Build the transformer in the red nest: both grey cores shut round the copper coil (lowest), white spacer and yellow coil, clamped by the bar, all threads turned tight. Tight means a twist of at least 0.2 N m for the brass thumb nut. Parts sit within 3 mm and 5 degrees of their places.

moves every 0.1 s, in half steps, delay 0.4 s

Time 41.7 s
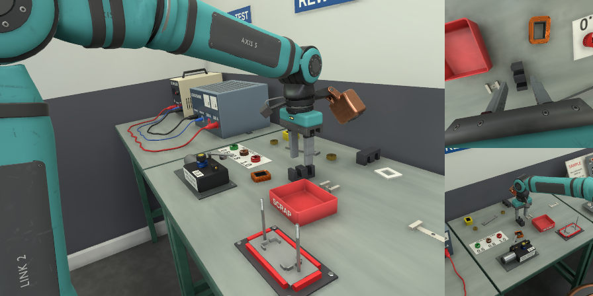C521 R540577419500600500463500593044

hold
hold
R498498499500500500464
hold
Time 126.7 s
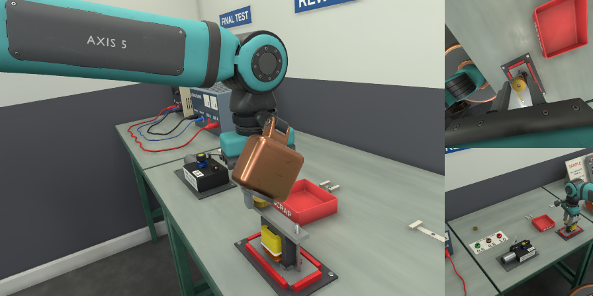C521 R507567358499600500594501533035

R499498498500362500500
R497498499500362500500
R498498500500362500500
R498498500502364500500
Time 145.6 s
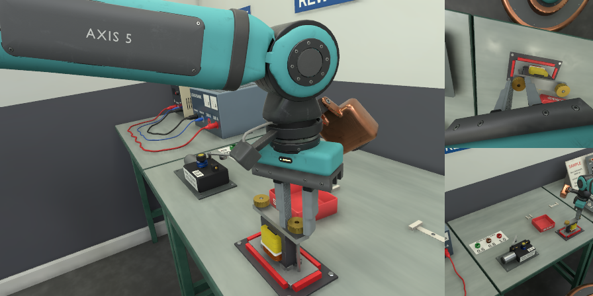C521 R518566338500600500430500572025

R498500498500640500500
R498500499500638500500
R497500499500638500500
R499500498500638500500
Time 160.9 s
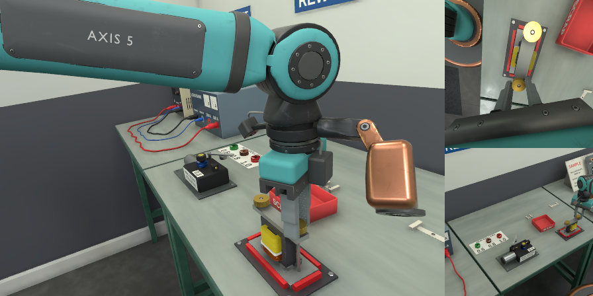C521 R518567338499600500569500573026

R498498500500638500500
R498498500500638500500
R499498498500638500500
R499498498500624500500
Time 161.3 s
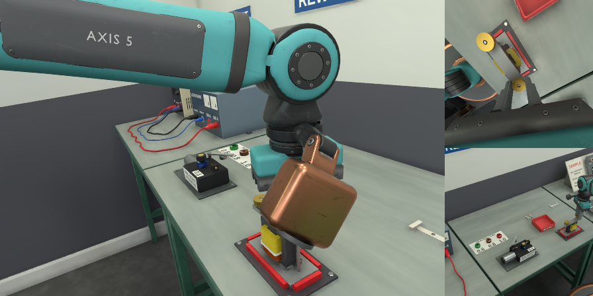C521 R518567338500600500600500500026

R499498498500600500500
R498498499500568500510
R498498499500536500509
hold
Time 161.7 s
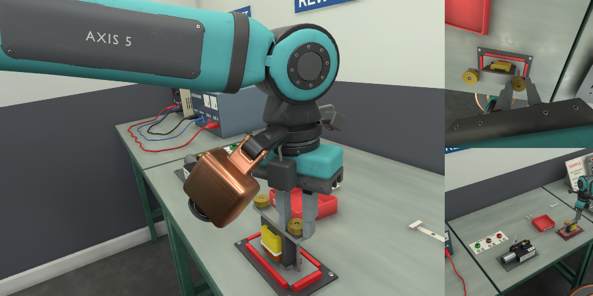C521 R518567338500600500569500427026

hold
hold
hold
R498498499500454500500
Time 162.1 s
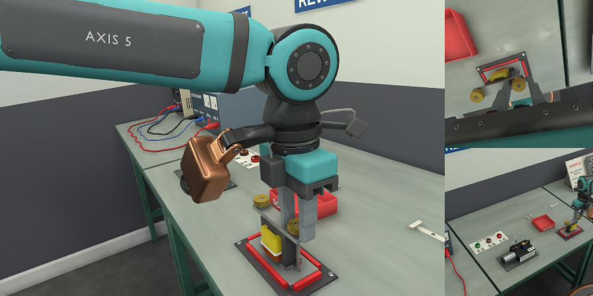C521 R518567338500600500536500407035

R498498499500410500500
R498498499500376500500
R498498499500366500500
R499498499500362500500
R499498498499362498500
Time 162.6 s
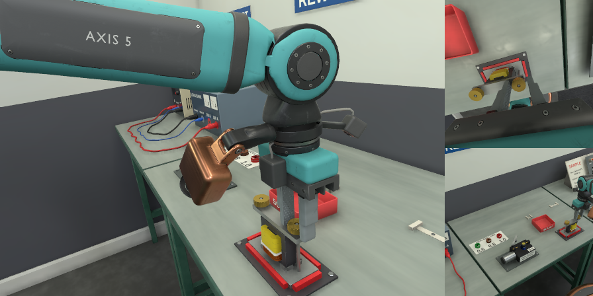C521 R518567338500600500548500412035

R498498501499362498500
R498498500500362498500
R498498500500362500500
R498498498500362500500
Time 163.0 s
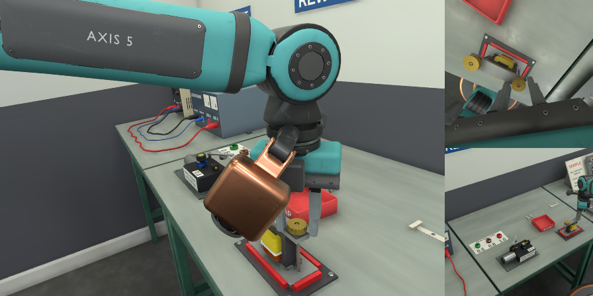C521 R518567338499600500596501471035

R498498499500362500500
R498498499501362498500
R499498499501362499500
R499498498502362499500
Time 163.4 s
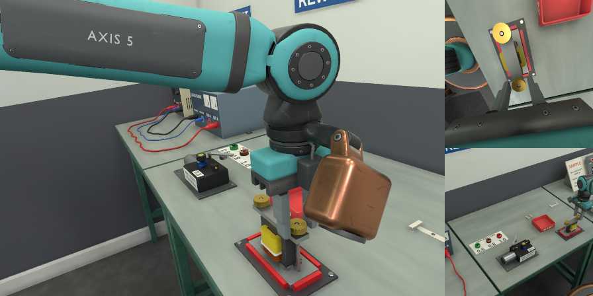C521 R518567338499600500587501550035

R497498499502362499500
R498498500500364498500
R498498500500364498500
R498498499500362500500
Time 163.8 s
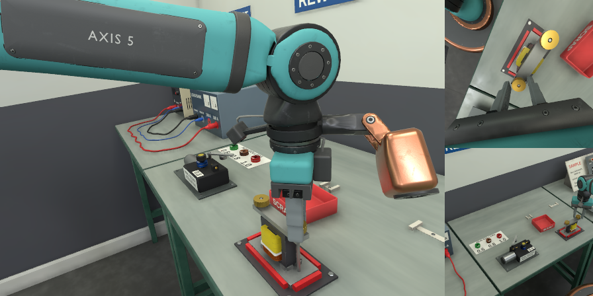C521 R518567338499600500523500597035

R498498499500362500500
R498498499500362500500
R499498498500362500500
R499498498501362502500
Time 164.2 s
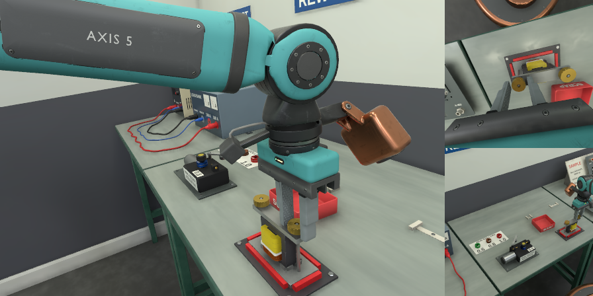C521 R518567338500600499446500584035

R499498498501362502500
R498498498500362502500
R498498500500362500500
R498498499500362500500
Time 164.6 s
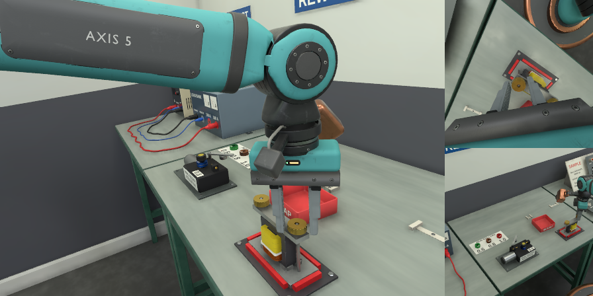C521 R518567338500600499402501518035

R498498499500362500500
R499498499500364500500
R499498498500376500500
R498498501500400500500
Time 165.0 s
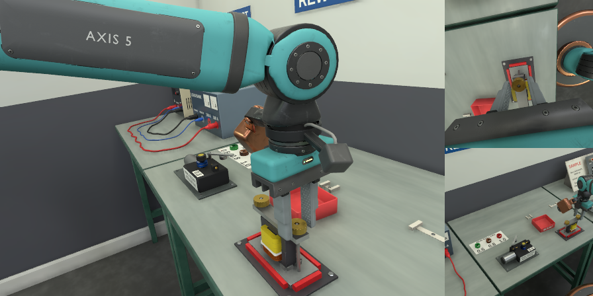C521 R518567338500600500419500441035

R498498500500432500465
R498498500500464502500
hold
hold
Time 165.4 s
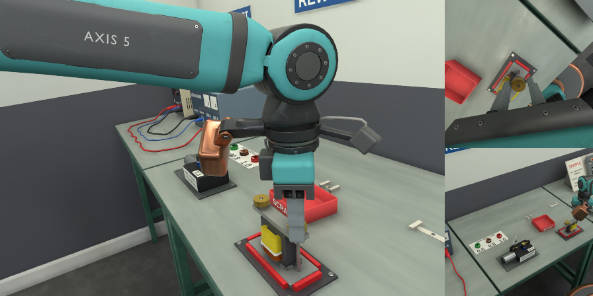C521 R518567338501600500483500401035

hold
hold
R500498498500546500500
R500498498500590500500
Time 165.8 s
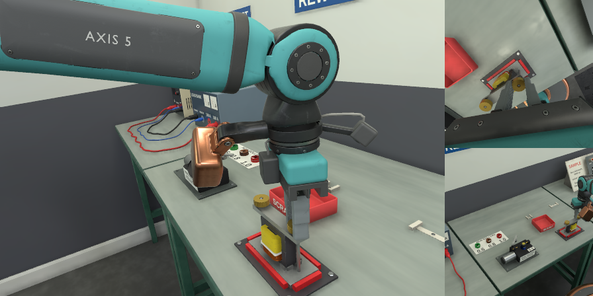C521 R518567338500600500506500400024

R500498498500624500500
R500498498500634500500
R497498499500638500500
R499500498500640500500
R499498499500640500500
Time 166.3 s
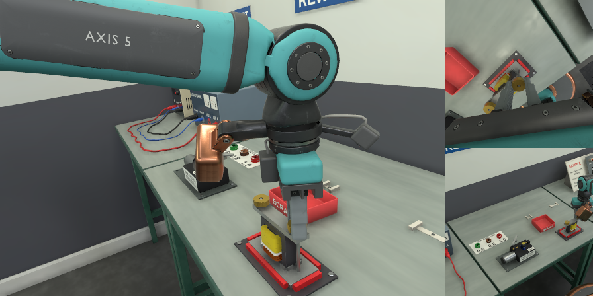C521 R518567338500600500484500401024

R498498499500638500500
R498498499500638500500
R498498500500638500500
R498498498500638500500
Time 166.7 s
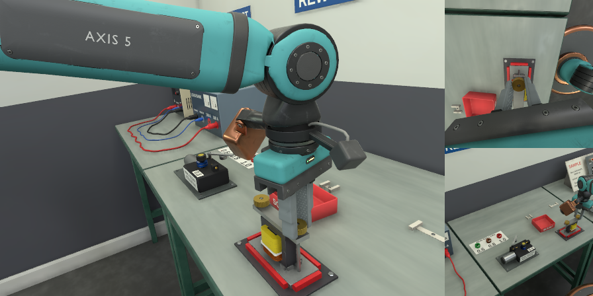C521 R518567338500600500418500442024

R498498498500638500500
R497498499500638500500
R497498499500638500500
R499498499501638501500
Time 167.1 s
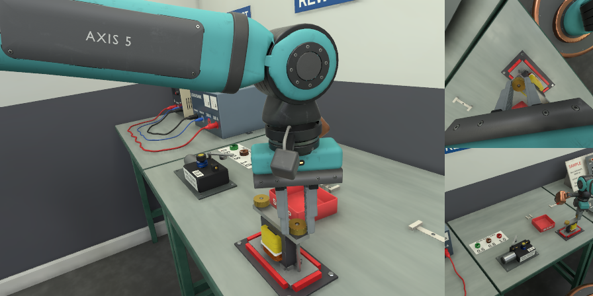C521 R518567338500600500402500520024

R498498499502638501500
R498498499500638500500
R498498500500638500500
R498498500500638500500
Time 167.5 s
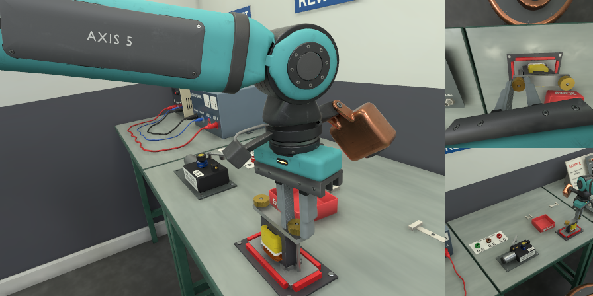C521 R518567338500600499447500585024

R498498501500638500500
R497498499500638500500
R497498500500638500500
R497498500500638500500
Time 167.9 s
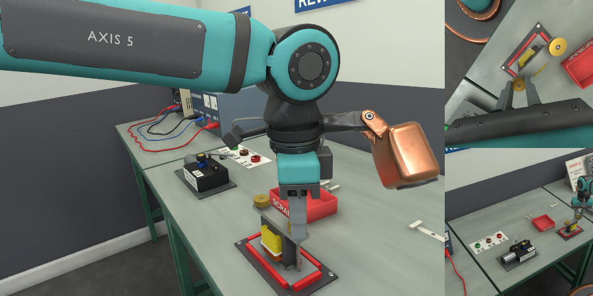C521 R518567338500600500525500597024

R498498499500636500500
R498498499500636500500
R498498500500638500500
R498498500500638500500
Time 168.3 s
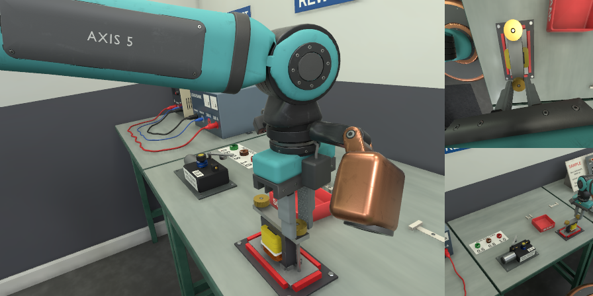C521 R518567338500600500588500548024

R498498501500638500500
R498498501500626500500
R500498500500600500500
R498498499500568500511
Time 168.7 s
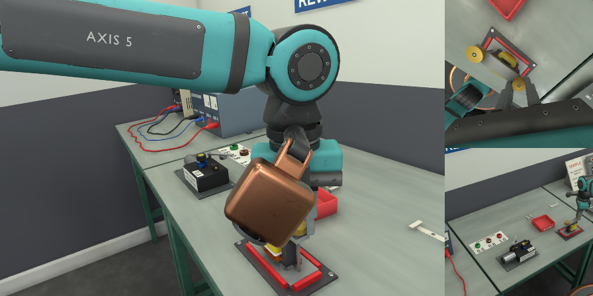C521 R518567338500600500595500470024

R498498499500536500500
hold
hold
hold
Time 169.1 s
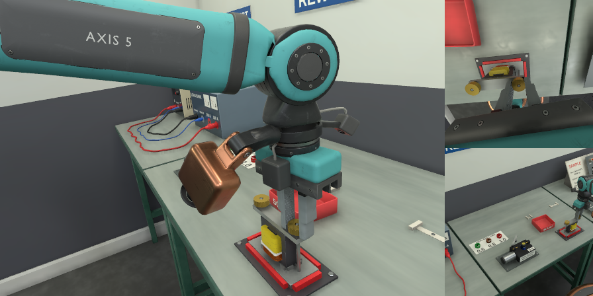C521 R518567338500600500550500414024

hold
R498498499500454500500
R498498499500410500500
R498498499500376500500
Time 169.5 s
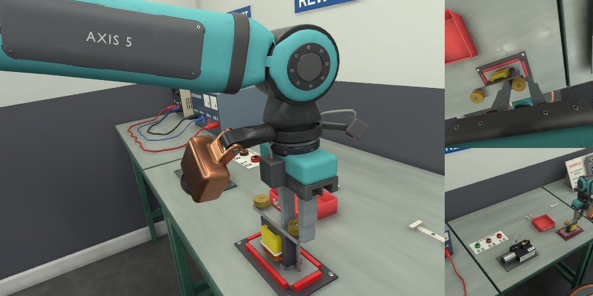C521 R518567338500600500536500407035

R498498499500366500500
R499498499500362500500
R500498500499362498500
R498498501499362498500
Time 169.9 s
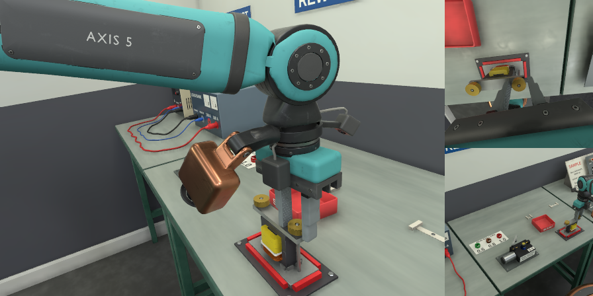C521 R518567338500600500562500422035

R498498500500362498500
R498498498500362500500
R498498498500362500500
R498498499500362500500
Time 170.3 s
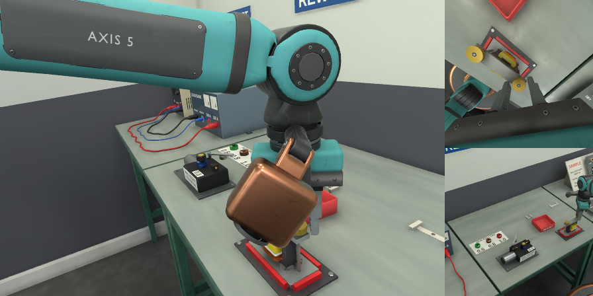C521 R518567338500600500600500491035

R498498499501362498500
R497498500501362499500
R497498499502362499500
R497498499500362500500
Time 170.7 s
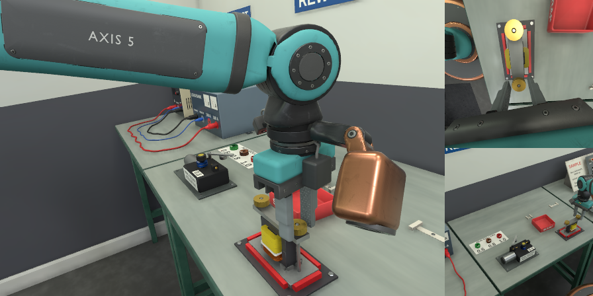C521 R518567338499600500575501566035

R498498498500364500500
R498498500500364498500
R498498499502362499500
R498498499500362500500
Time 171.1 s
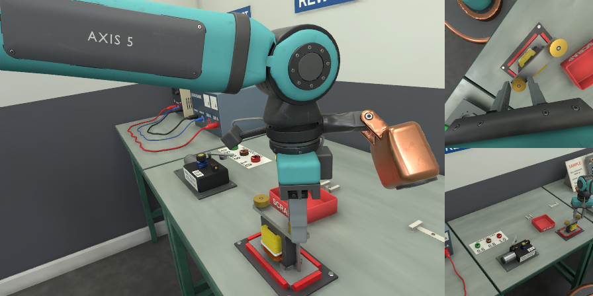C521 R518567338499600500503500600035

R498498499500364500500
R499498498500374500500
R499498498500394500465
R499498498500432500500
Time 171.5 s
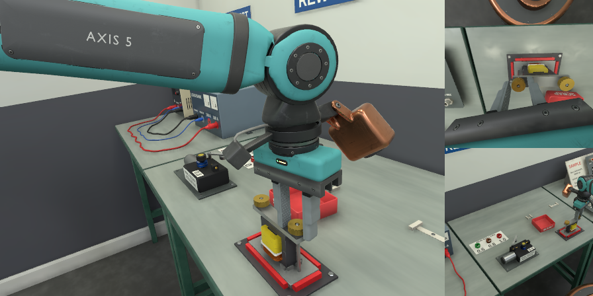C521 R518567338500600500430500571035

R500498500500466500500
hold
hold
hold
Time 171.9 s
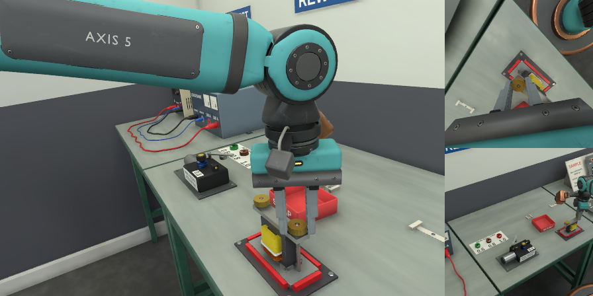C521 R518567338500600499400500509025

R498500500502546500500
R498500500502590500500
R498500498502624500500
R498500498500634500500
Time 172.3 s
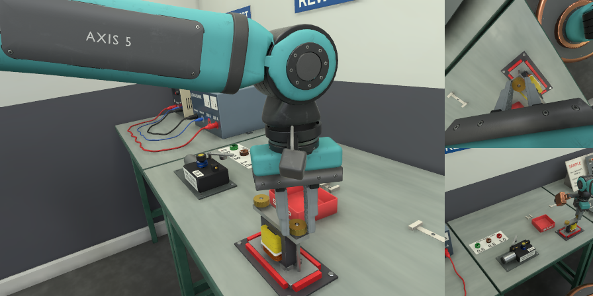C521 R518567338500600499400500500025

R497498499500638500500
R499498498500638500500
R499498499500638500500
R498498499500638500500
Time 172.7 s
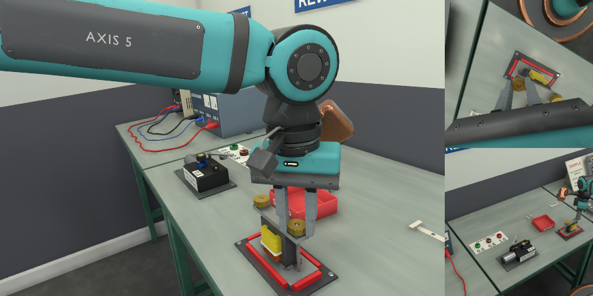C521 R518567338500600500412500548025

R498498499500638500500
R498498500500638500500
R498498500500638500500
R498498499500638500500
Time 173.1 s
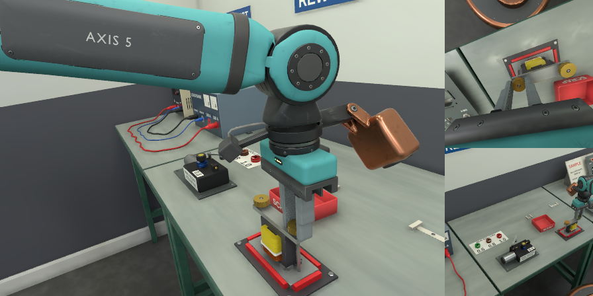C521 R518567338500600500475500597025

R499498498500638500500
R499498498500626500500
R500498500499610502500
R500498500499576502500
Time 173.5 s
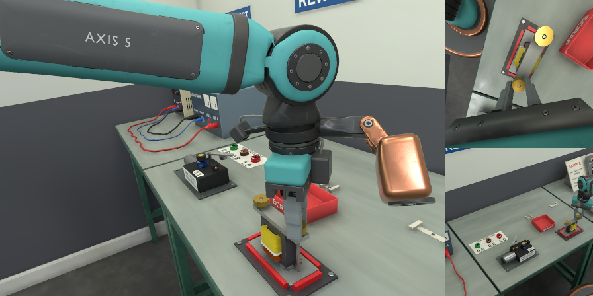C521 R518567338500600500553500585024

R500498500500542500500
hold
hold
hold
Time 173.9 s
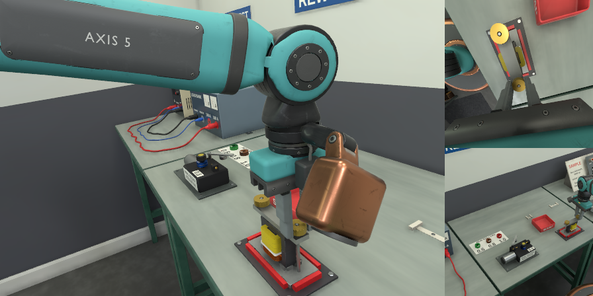C521 R518567338500600500595500531024

R500498500502504500514
hold
hold
hold
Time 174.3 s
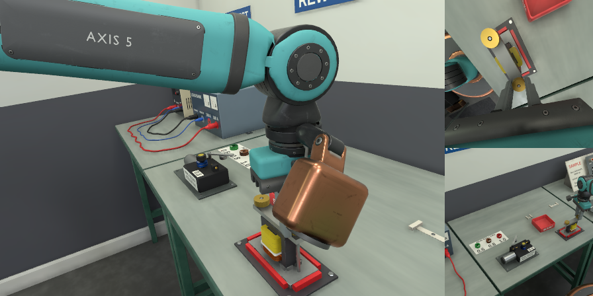C521 R518567338500600500598500520024

hold
hold
R498486500
R496474501500496500500
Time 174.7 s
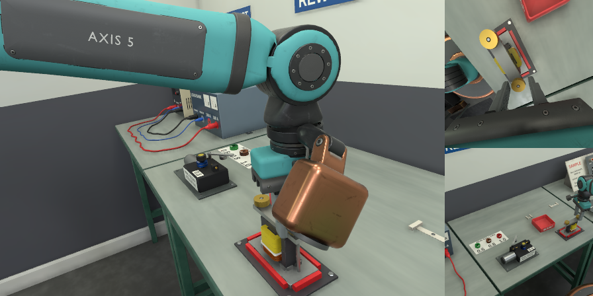C521 R518567338500600500598500518038

R492464511500478500500
R488462520500454500500
R484472527500428500500
R483482528500408500500
R484492528501396498500
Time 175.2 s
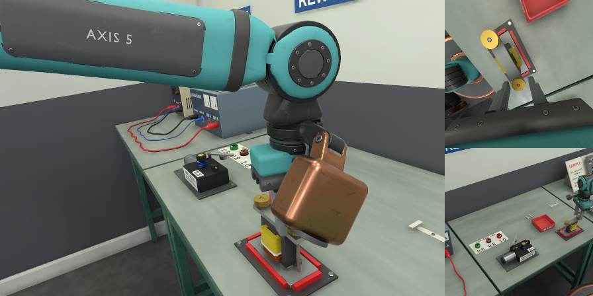C521 R518566338500600500598500519038

R484496526501392498500
R485498524501392498500
R487498524500392500500
R487498524500392500500
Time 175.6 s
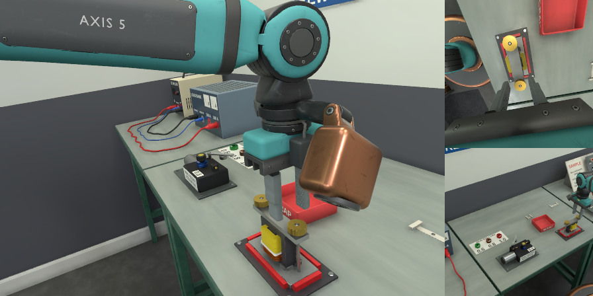C521 R516561342499600500586501552038

R486498525500392500500
R485498524502392500500
R486498525502392500500
R486498525502392500500
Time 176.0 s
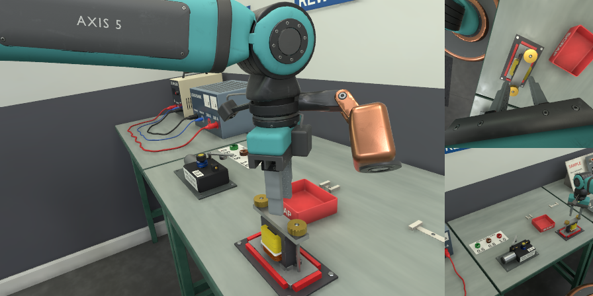C521 R513560346500600500538500593038

R485500525500392500500
R484502528500392500500
R483508527500396500500
R484520526501418501500
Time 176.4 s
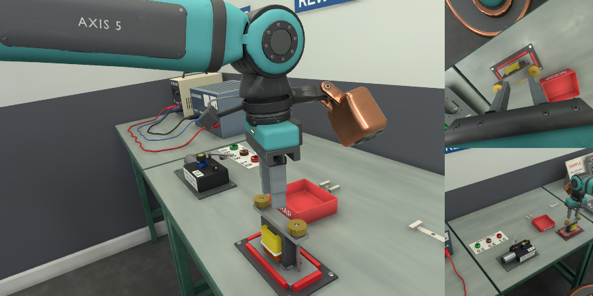C521 R511560351500600500475500597038

R486530521503446500500
R492532514502474499500
R495526507
R498514501500498500500
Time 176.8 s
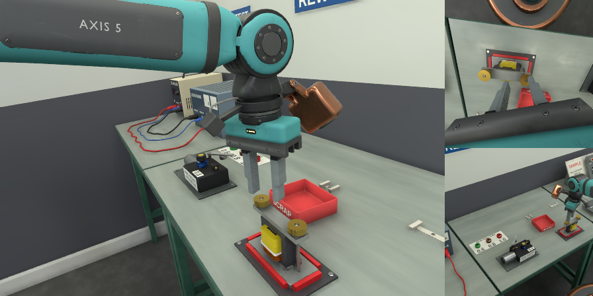C521 R509561355500600499422501563038

R499506498500500500462
R499500498
hold
hold
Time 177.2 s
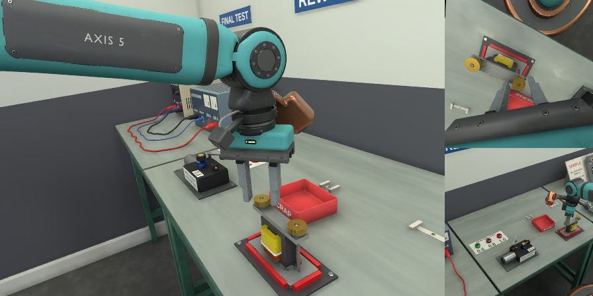C521 R507566358500600500410500543038

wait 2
R497498499500546500500
R497498499500590500500
R497498499500624500500
R497498500500634500500
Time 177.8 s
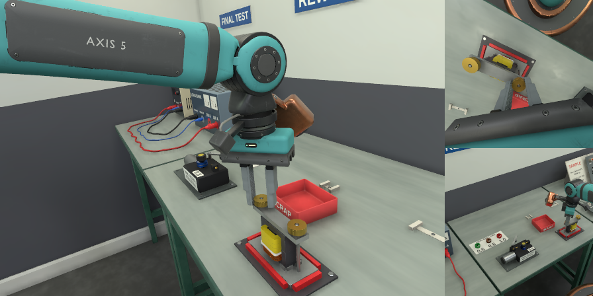C521 R507567358500600500409500543026

R499498499500638500500
R498498499500638500500
R498498499500638500500
R498498500500638500500
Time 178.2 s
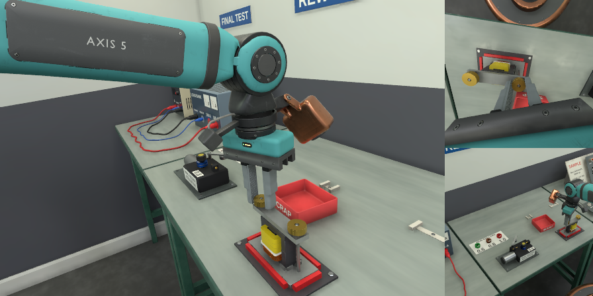C521 R507567358500600500433500575026

R498498500500640500500
R498498499500640500500
R497498499500638500500
R499498498500630500500
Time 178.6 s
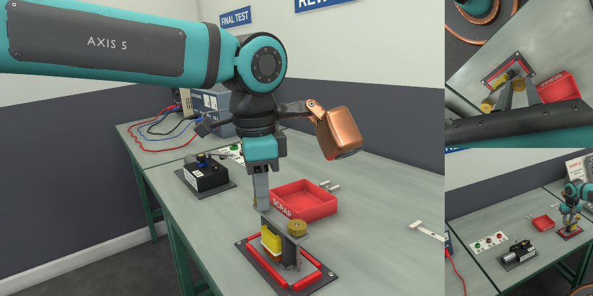C521 R507567358500600500507500600026

R498498499500614500500
R498498499500576500500
R499498497500540500500
hold
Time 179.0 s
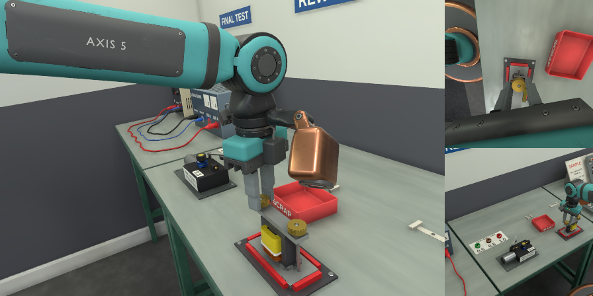C521 R507567358500600500578500563026

hold
hold
hold
R498498498500530500500
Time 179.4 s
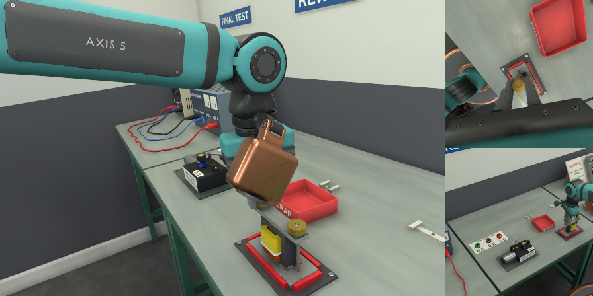C521 R507567358500600500599500517024

R498498498500552500500
R498498498500550500500
hold
hold
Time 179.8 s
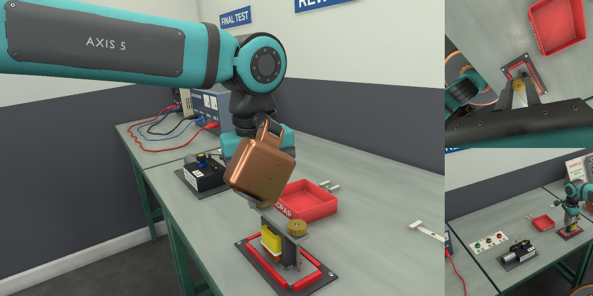C521 R507567358500600500599500515024

hold
hold
R498498498500504500517
hold
